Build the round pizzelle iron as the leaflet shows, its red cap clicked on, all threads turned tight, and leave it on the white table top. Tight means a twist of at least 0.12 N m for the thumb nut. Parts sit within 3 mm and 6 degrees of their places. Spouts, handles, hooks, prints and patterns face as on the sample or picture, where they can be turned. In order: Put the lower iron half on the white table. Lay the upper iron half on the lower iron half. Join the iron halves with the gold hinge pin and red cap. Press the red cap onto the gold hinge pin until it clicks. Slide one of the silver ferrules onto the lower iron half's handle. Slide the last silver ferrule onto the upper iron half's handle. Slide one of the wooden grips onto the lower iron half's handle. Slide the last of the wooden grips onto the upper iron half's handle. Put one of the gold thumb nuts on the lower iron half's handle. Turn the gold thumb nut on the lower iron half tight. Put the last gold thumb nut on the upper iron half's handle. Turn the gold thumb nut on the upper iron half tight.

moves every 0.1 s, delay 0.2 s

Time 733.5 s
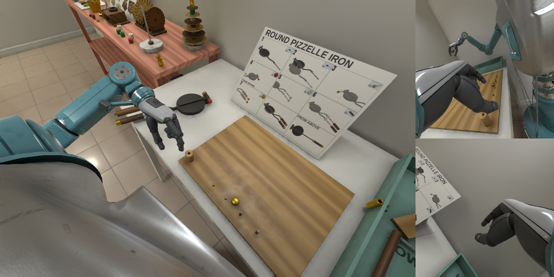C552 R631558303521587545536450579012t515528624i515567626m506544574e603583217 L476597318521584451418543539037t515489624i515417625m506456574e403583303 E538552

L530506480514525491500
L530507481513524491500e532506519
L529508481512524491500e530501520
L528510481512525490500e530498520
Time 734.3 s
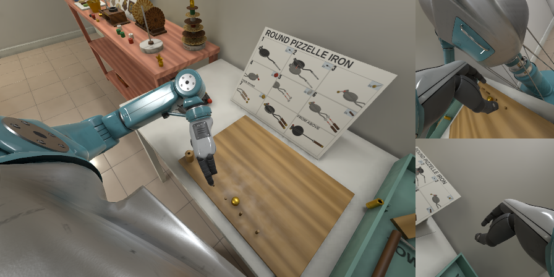C552 R631558303521587545536450579012t515528624i515567626m506544574e603583217 L503605302517595475486527595037t515489624i515417625m506456574e433587321 E538552

L525513483511525490500e536496510
L524512483511525491500e536495508
L520510486509520492500e530497504
L515507490507514494500e521497503
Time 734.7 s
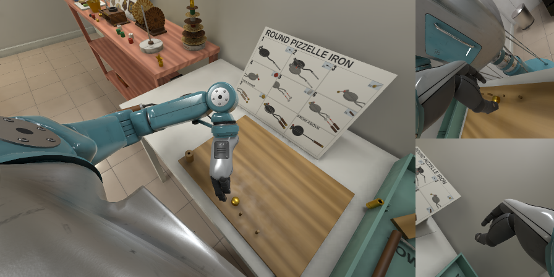C552 R631558303521587545536450579012t515528624i515567626m506544574e603583217 L514610295523596483526510596037t515489624i515417625m506456574e448585326 E538552

L508504495504507497500e511497502
Le503498501
L500500500500500500500
hold
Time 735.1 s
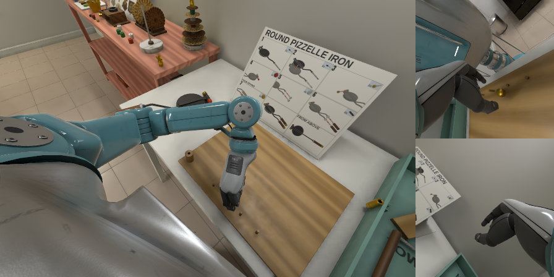C552 R631558303521587545536450579012t515528624i515567626m506544574e603583217 L520613291527595487543500590037t515489624i515417625m506456574e454584327 E538552

hold
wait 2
L499507500497500494500t500494500i500505500
L498514501495500488500
L497517502494500486500t500494500i500505500
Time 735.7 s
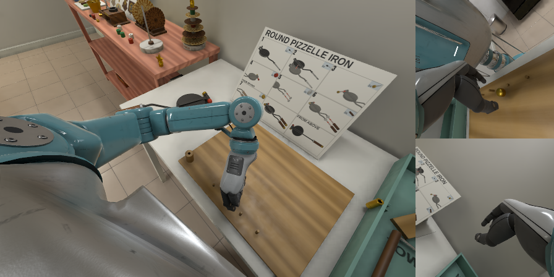C552 R631558303521587545536450579012t515528624i515567626m506544574e603583217 L520613291528595487543500590037t515489624i515418625m506456574e454584327 E538552

L497517501493500487500t500496500i500504500
L498517501494500489500i500504500
L498517501496500491500t501485497i502516497m500500497
L499514501498500494500t500499500i500503500m501500500
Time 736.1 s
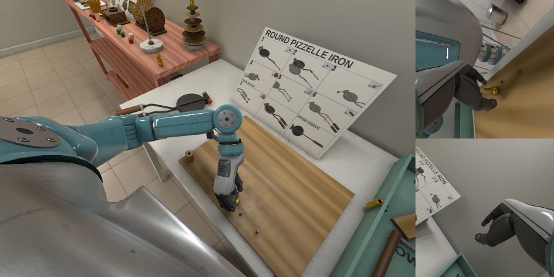C552 R631558303521587545536450579012t515528624i515567626m506544574e603583217 L520620291545586478543500590027t515482624i515424626m506456574e444588324 E538552

L499511500i499497500m500500501
L500507499
Li499494501
Lt501504500i500493501
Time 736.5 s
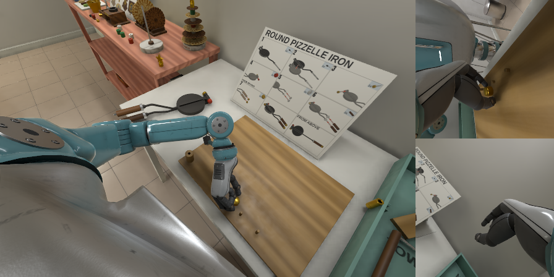C552 R631558303521587545536450579012t515528624i515567626m506544574e603583217 L520625292552582476543499590020t514478624i515431624m506457574e439590321 E538552

Lt501504501i500492502
Li500492502
L500504499t501494500i500502501
Lt501488500i500509500
Lt501486500i501512500
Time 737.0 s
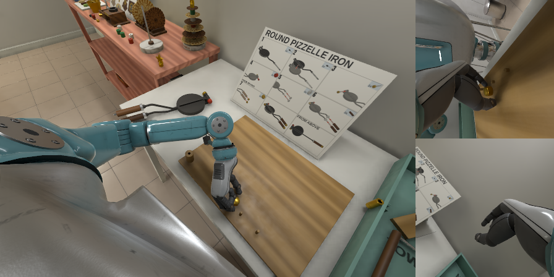C552 R631558303521587545536450579012t515528624i515567626m506544574e603583217 L520624292552582476543500590023t514481625i515429625m506456575e439589321 E538552

Lt501487500i501512500
Lt501497499i501506499m500500499
Lt501490497i502514496m500500497
Lt502485494i503520493
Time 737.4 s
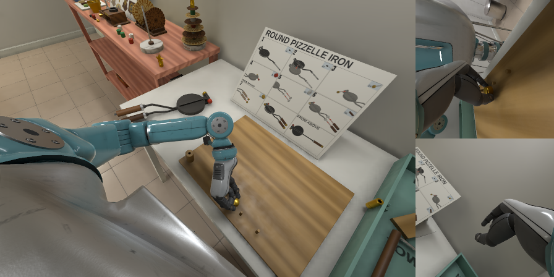C552 R631558303521587545536450579012t515528624i515567626m506544574e603583217 L519624291552582475543500590008t514469625i515435627m506457574e439590321 E538552

Lt502484495i504521493m500500497
Lm500500497
Lm500500497
Lm500500497
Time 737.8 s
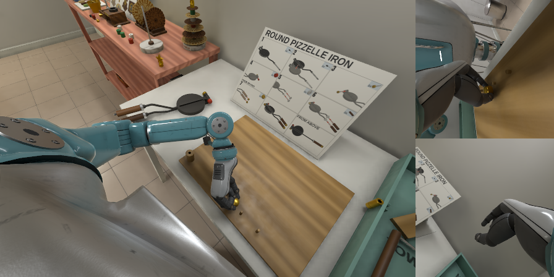C552 R631558303521587545536450579012t515528624i515567626m506544574e603583217 L519624291552582475543500590006t515467624i515436626m506456571e439590321 E538552

Lm500500497
hold
Lm500500497
hold
Lm500500497
hold
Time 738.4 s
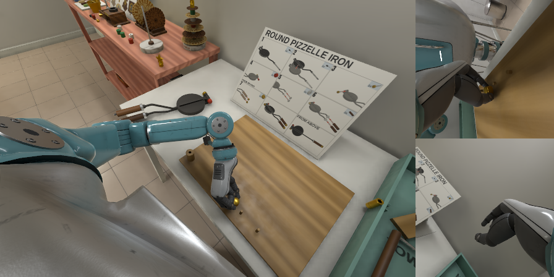C552 R631558303521587545536450579012t515528624i515567626m506544574e603583217 L520624291552582475543500590006t515468624i515437626m506456565e439590321 E538552

L500501501
L500494501i503519494m500499499
L497486502500497502500
L491478505498492504500t501489497i501514496
L483479509495485506500t500494498i500509497
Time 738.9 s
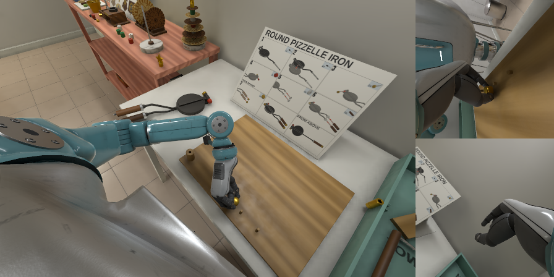C552 R631558303521587545536450579012t515528624i515567626m506544574e603583217 L519623292551582476543500590006t515468624i516437626m506456563e439589321 E538552

L476487513493478509500t500492498i501511497
L471494515491474511500t501489497i502513496
L470496516491473512500t501487496i502514496
L470497517491473512500t502485495i503515495
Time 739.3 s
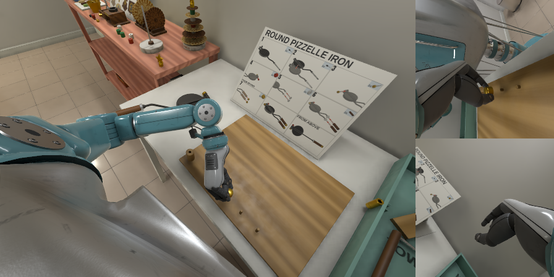C552 R631558303521587545536450579012t515528624i515567626m506544574e603583217 L513616295548585481523509597008t515469624i515437626m506455563e429585322 E538552

L471497518490473511500t502483495i503517494
L470497518490473511500i503518494
L470497517489474511500t501483495
L471497517489474510500
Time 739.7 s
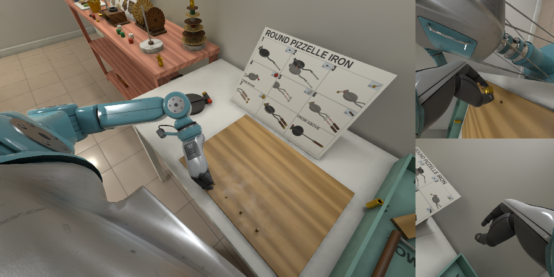C552 R631558303521587545536450579012t515528624i515567626m506544574e603583217 L500615303540591486481523595007t515468624i516437626m506455563e411574319 E538552

L471497518488474510500
L470496518487474509500
Re500500500 L471497517486474509500e500420511
L473498517487476509500e506439506
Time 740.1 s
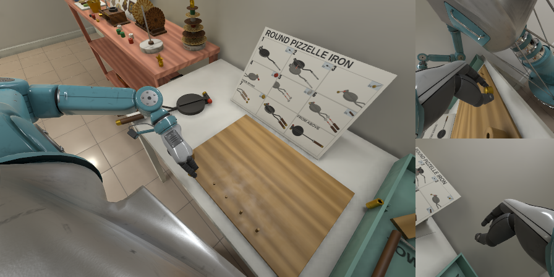C552 R631558303521587545536450579012t515528624i515567626m506544574e603583217 L487613310531594485442531576007t515468624i516437626m506455563e397553317 E538552

L476498517490479507500e501466497
L480498513491482505500e493485490
L482498511491484504500t502486496i502515495e488497486
L482498510491484504500t501491497i501510497e486504483
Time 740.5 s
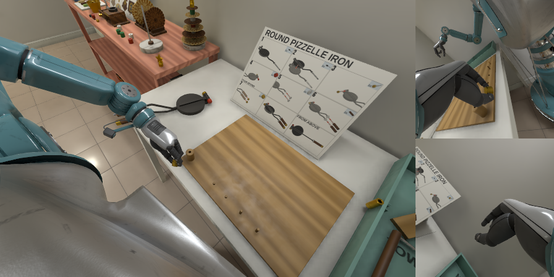C552 R631558303521587545536450579012t515528624i515567626m506544574e603583217 L475612317526594478417534545007t515468624i516437626m506455563e397528319 E538552

L482499510490484504500t501493498i501508498e485505482
L482499510490484504500t501492498e487503483
L478499512489482505500e487504481
L474499515486478506500e485505477
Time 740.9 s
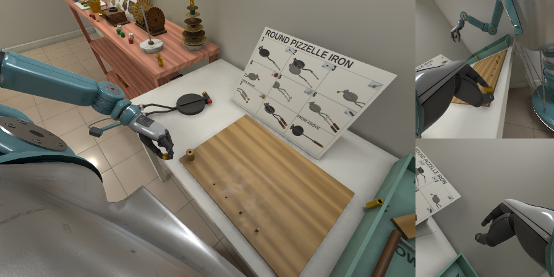C553 R631558303521587545536450579012t515528624i515567626m506544574e603583217 L467611321527592471407533519008t515469624i515437626m506455563e391528312 E538552

L472498517485476505500e485505475
L470498517485475505500e487504476
L470498517484474505500e488503476
L470498517484474504500e490503478
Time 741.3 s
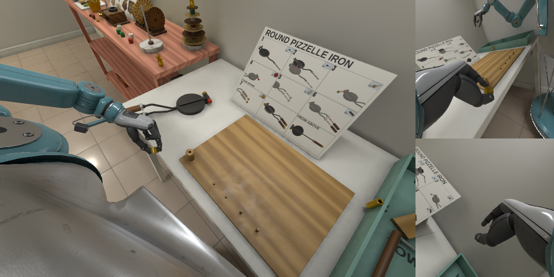C552 R631558303521587545536450579012t515528624i515567626m506544574e603583217 L457610327531588463405526483008t515469624i515437626m506455563e385529303 E538552

L469498517484474503500e491503478
L468498517484473503500e493501481
L468498517485473502500e494501482
L469498517485473501500e495501484
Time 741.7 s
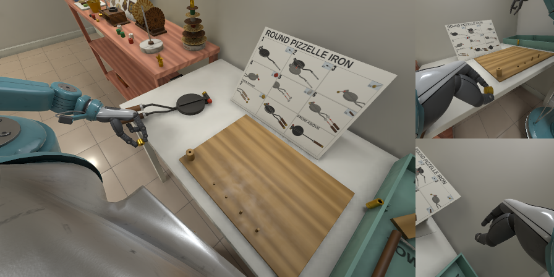C552 R631558303521587545536450579012t515528624i515567626m506544574e603583217 L444609334542580457418512444008t515469624i515437626m506455563e381531294 E538552

L469498517485473500500e495504483
L468498516485473500500e495505482
L468498516486473499500e495508480
L468498516486473498500e496509481
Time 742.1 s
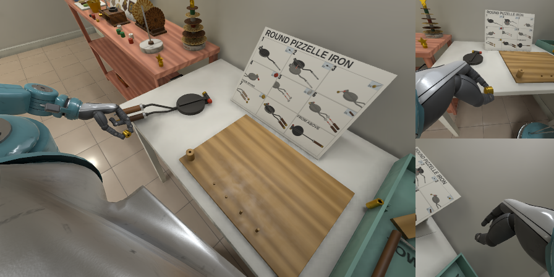C552 R631558303521587545536450579012t515528624i515567626m506544574e603583217 L431608341558571459447495416008t515469624i515437626m506455563e379532286 E538552

L468498516487472497500e497509483
L469498515487472497500i501509497e498508482
L469498514488472497500e498509483
L469498515488472496500e498510486
